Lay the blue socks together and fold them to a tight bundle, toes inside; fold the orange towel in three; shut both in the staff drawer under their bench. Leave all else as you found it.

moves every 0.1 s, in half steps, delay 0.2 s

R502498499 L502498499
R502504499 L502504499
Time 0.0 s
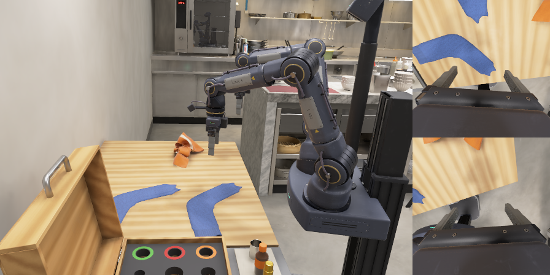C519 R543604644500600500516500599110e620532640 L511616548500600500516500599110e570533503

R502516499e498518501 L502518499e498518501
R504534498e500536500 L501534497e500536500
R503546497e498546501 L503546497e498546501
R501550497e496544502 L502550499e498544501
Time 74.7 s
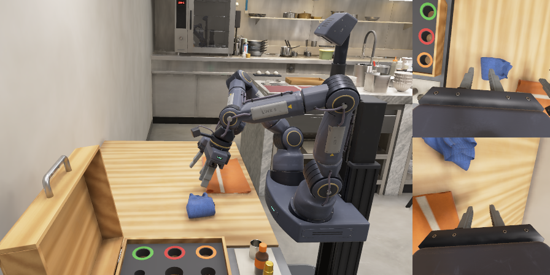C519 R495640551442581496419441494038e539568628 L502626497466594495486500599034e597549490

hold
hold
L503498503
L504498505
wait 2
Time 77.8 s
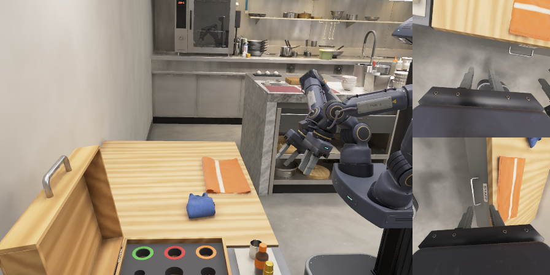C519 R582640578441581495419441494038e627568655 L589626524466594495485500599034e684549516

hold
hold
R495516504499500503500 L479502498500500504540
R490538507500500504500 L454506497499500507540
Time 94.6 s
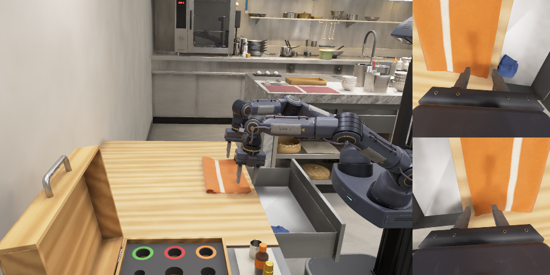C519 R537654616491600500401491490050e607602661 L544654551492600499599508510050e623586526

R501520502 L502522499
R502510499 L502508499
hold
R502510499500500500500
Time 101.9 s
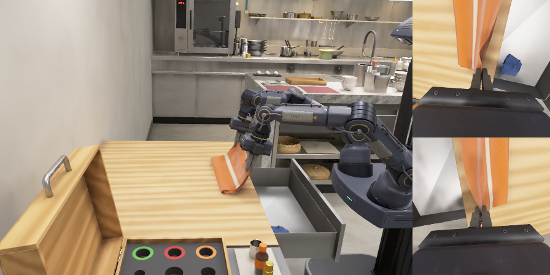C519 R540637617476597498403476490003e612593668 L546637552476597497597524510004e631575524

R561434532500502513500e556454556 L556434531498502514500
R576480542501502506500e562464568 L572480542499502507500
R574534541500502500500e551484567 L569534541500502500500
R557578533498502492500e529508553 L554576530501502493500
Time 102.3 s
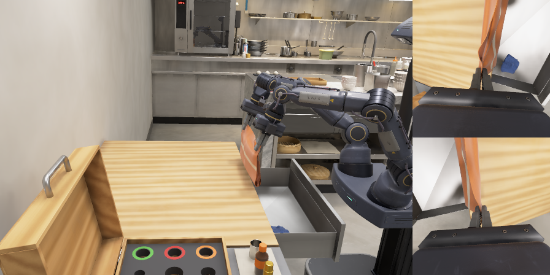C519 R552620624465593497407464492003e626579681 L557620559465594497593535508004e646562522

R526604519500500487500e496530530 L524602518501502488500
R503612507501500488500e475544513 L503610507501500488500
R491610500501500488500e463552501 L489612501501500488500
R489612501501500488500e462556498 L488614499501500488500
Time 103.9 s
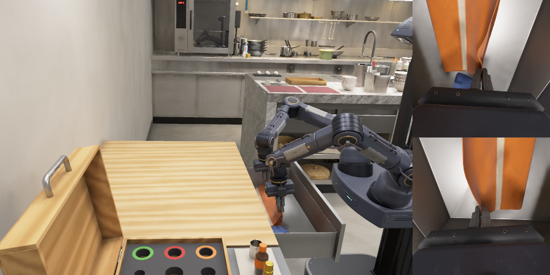C519 R584694630518598510402519492003e614609686 L589694566519598493598481507004e621588526

R552536503504500480500 L552536503498500481500
R544528504503500483500 L543528502500502485500
R525516502 L525516502500502491500
R509504500 L509506500500500496500
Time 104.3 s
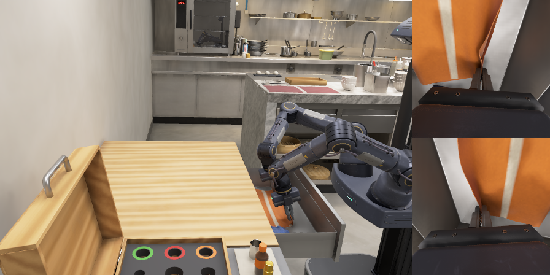C519 R594701631531594512405532493003e612615686 L598701567532594492595468507004e619593527

hold
hold
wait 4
R502500499502500499535 L502498499498500501531
hold
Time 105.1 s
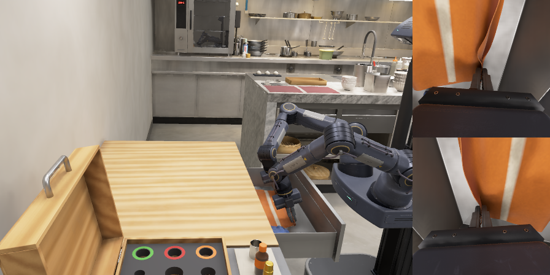C519 R596703631533594513406534493003e612616686 L600703567535593492594465507004e618595527

R502498499 L502500499500500500500
hold
hold
hold
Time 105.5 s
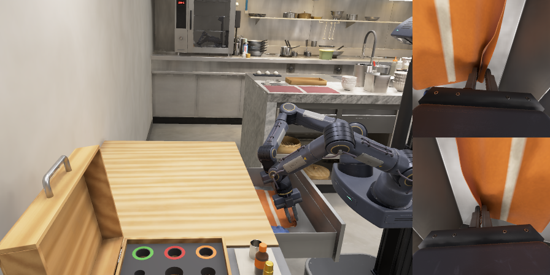C519 R596703631533593513406534493008e612616686 L600703567535593492594466507026e618595528

hold
hold
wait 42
R504498500 L504496500
R518488501499500503500 L520486500501500502500
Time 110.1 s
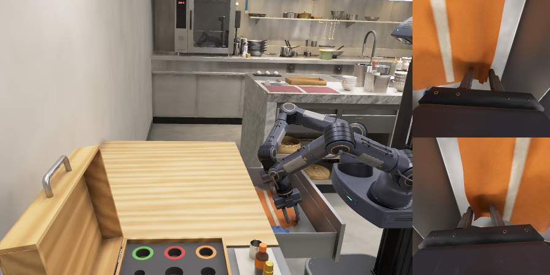C519 R596703631533593513406534493038e612616686 L600703567535593492594466507035e618595528

R529470502500500504500 L529468502500500504500
R516442501500500513500e522456519 L515440500498500514500e532444488
R494416496497500523500e529438520 L492416497498500525500
R487404491495500528500e533428515 L482404489499496527500
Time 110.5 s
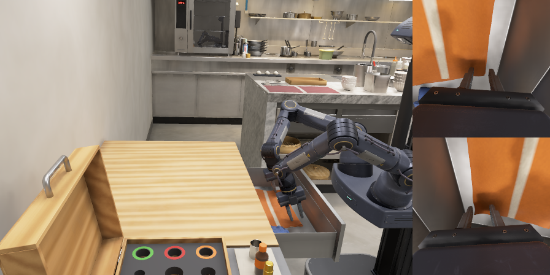C519 R599696632529595513405530493038e615610689 L604696567530595491595471507035e622587526

R490404483494500529500e535428510 L479404479501490526500
R498404472493500527500e538430507 L482406464504484523500
R509404463490500527500e538434502 L487406453506478517500
R519408456490500527500e539438500 L493410446507474515500
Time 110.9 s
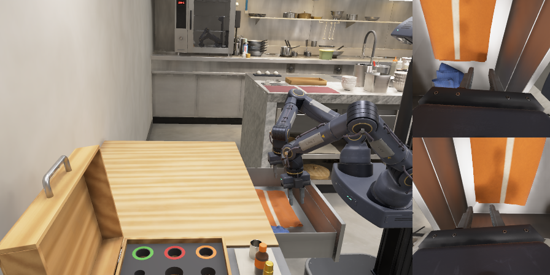C519 R597676628508599508401508492038e623594691 L599675563511599493598490514035e636571521

R528416452489500525500e535444495 L495414445506472513500
R542430443489500520500 L502414442504466509500
R553448438492500517500 L506416440503462507500
R565470435497500512500 L511418438501456506500
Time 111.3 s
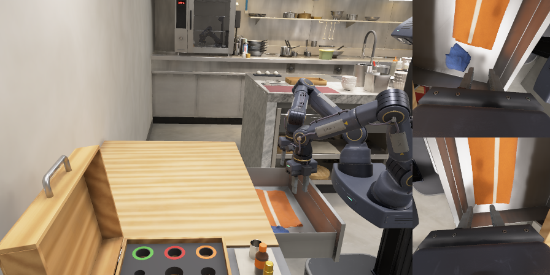C519 R603658618490599501401490493038e630581690 L598656551503600499594498535035e654560513

R573488434499500507500 L516420438499452503500
R576498435498500505500e477484440 L517422437500448500500
R576506435498500505500e471490432 L518428439500450500500
R576522436499498507500e467494418 L519440450500458500500
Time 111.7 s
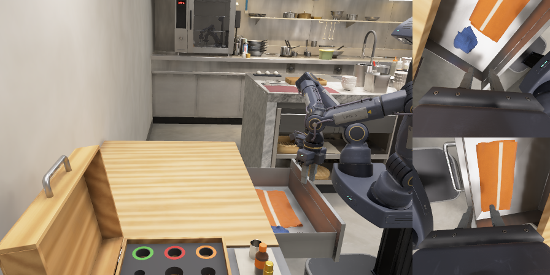C519 R616654605483598499402483493038e630575682 L601641539500600500579500561035e667555512

R572540445501498506500e465500410 L513458466500470500500
R564560457498500505500e464510407 L507476481499484498500
R550572470498500505500e464520411
R538566483498500505500e470524426 L501500502500500500500
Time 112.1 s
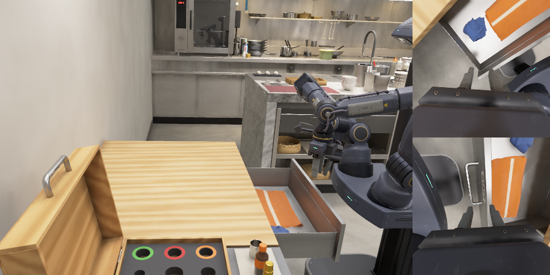C519 R633662592477597499403477493038e622574660 L604629529500600500559500581035e678552513

R524548489
R514524496499500503500 L503498503
hold
hold
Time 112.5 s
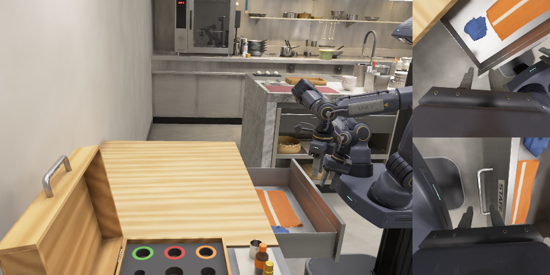C519 R638673589475597498404475493038e617578649 L604630529500600500558500581035e678552513

hold
hold
hold
R493524499499500503500
R484550499500500504500
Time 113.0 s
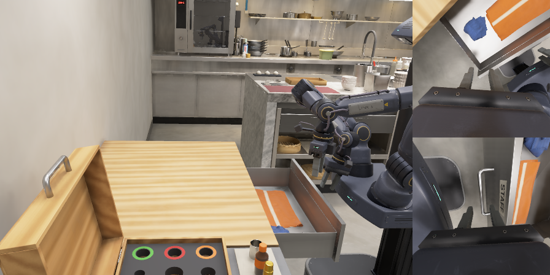C519 R638673589474597498404474493038e617578647 L604629529500600500559500581035e678552513

R480564500501500506500
R480562500499500507500e475544470
R485554500499500507500e477544473
R489540501499500507500
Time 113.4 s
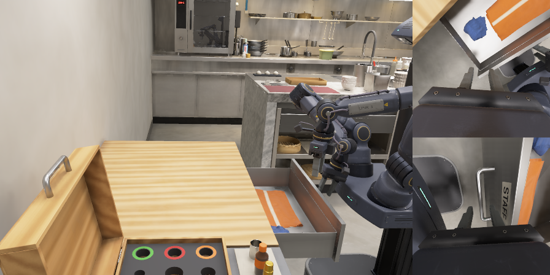C519 R635682588471596498404471493038e614583642 L604630529500600500559500581035e678552513

R494522501
hold
hold
hold
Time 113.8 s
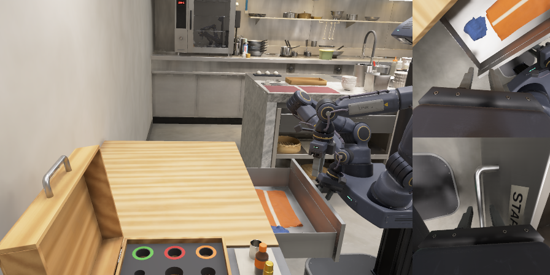C519 R632692588467594498406467493038e610590638 L604629529500600500559500581035e678552513

R503498501500500500462
hold
hold
hold
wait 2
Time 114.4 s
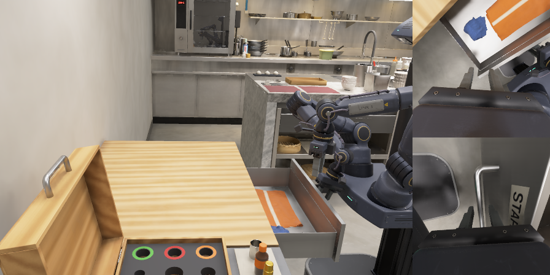C519 R632692588467594498406467493027e610590638 L604629529500600500559500581035e678552513

hold
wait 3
R476500500500500504500
R448500497499500512500
R419498495499500518500
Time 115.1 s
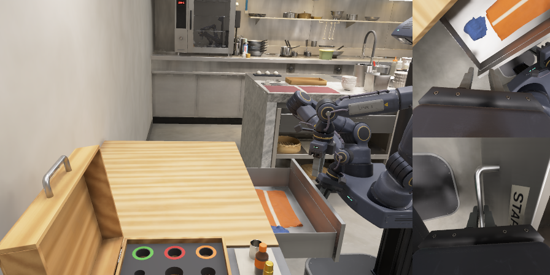C519 R632692588467595498406467493012e610590638 L604629529500600500559500581035e678552513

R407498494498502521500
R398498494497502523500e495506518
R400498493497502523500e493510514
R403498494499502522500e495510509
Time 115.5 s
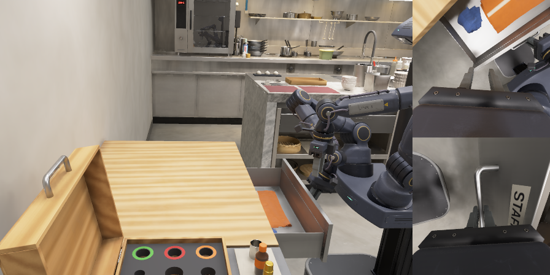C519 R618692587458591497409458493012e611589641 L604630529500600500559500581035e678552513

R403498494499502522500e495510504
R403496494497502523500e495512502
R403496494497500523500e493514503
R407496494498500519500e494516501
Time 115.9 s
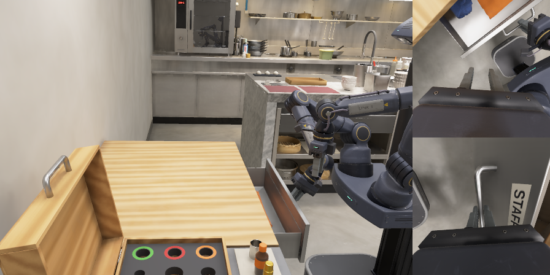C519 R597691586445583496417445493012e609592644 L604630529500600500559500581035e678552513

R412496494500502515500e492516502
R415496493499502512500
R422496494498500510500
R434496495
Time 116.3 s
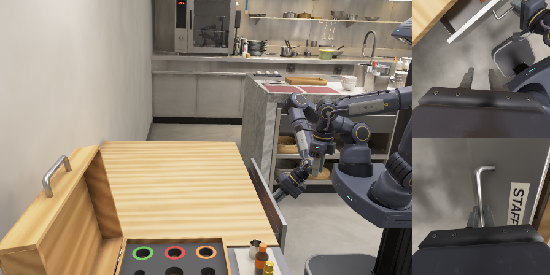C519 R574691584434575495426434494012e608595645 L604629529500600500559500581035e678552513

R450496497500500504500
R461496496
R471496498
R484496499
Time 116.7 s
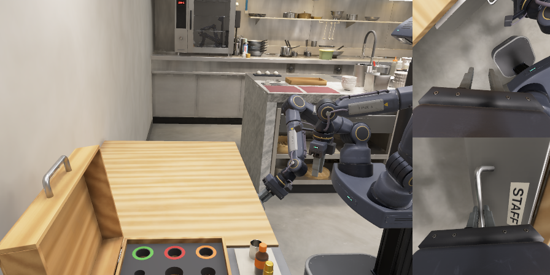C519 R561691583432573495427431494012e607597645 L604629529500600500559500581035e678552513

hold
hold
hold
hold
hold
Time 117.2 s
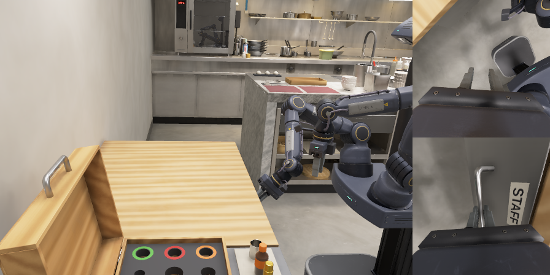C519 R557691583431573495428431494012e607598645 L604629529500600500559500581035e678552513

R500496500499500503526
hold
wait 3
R503500501
R512492501
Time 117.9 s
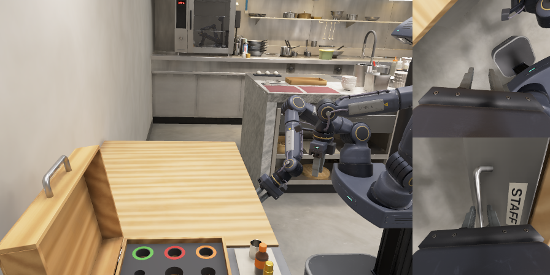C519 R557691583431572495428431494033e607597645 L604629529500600500559500581035e678552513

R525478502
R539462504
R547454507499502498500
R551448514498506495500
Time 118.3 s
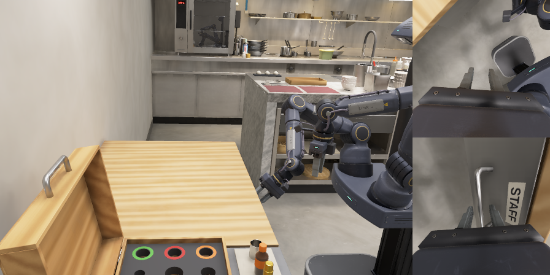C519 R560688583431572495428430494038e608594645 L604630529500600500559500581035e678552513

R550442523495512489500e527452534
R553438535492516482500
R554434546491520476500
R554430550490524474500
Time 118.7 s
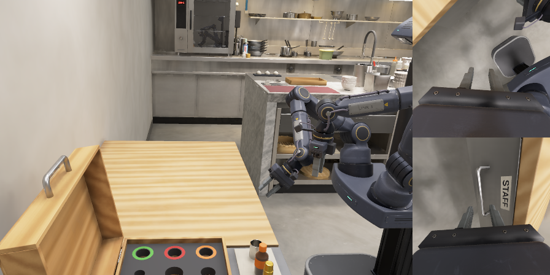C519 R571676586435576496424435501038e614583652 L604630529500600500559500581035e678552513

R556430549488524473500
R556428551488524473500
R556430549489524472500e559462561
R555432548489524472500
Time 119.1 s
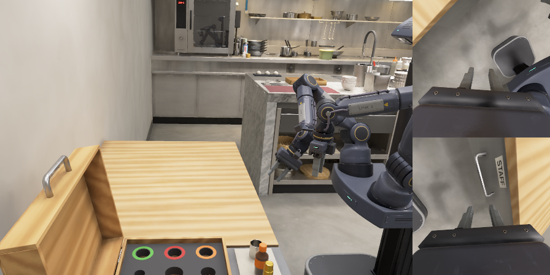C519 R581663596448585499416448516038e624573662 L604630529500600500559500581035e678552513

R552434547488524473500
R547440540489522476500
R536452530492516482500
R524470520496510486500
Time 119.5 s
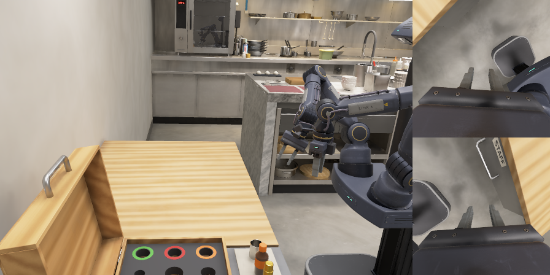C519 R593649606465594499412468535038e638564674 L604629529500600500559500581035e678552513

R510486508
R503496503
hold
hold
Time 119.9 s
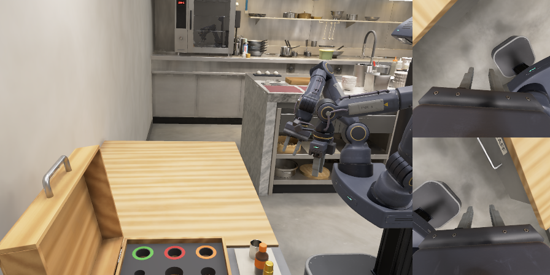C519 R598642610474597498413478543038e645561678 L604629529500600500559500581035e678552513

hold
hold
hold
hold
